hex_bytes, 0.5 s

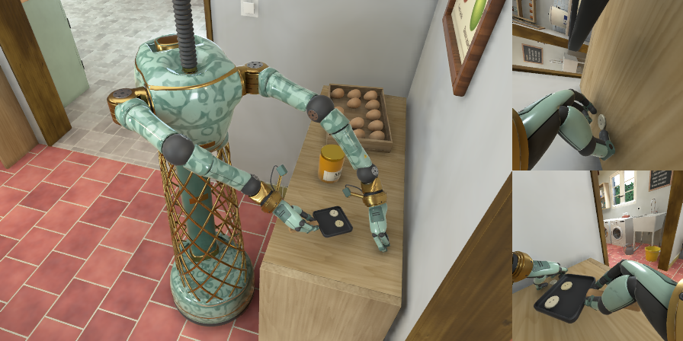R 155 777 638, 78 58 21, 26 0 -96, 5, tips 13 27 104, 13 51 105, 5 38 52. L 357 841 627, 49 87 -10, 19 1 98, 21, tips 14 -16 90, 13 -63 92, 5 -37 62. Camera 841, 0 68 74, 100 0 0

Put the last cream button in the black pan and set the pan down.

7FC8057FE800800800FFF8008008008008008008008008008148197F5800800800D328057C680080F8527FA800800800
